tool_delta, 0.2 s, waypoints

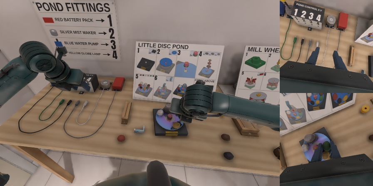R 173 390 311, 14 87 47, 95 1 -31, 26. L -245 314 393, 6 87 49, 99 0 -12, 45. Base. Camera 467, 0 66 75, 100 0 0

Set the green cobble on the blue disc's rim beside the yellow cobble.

R496501510500500500474 L500500500
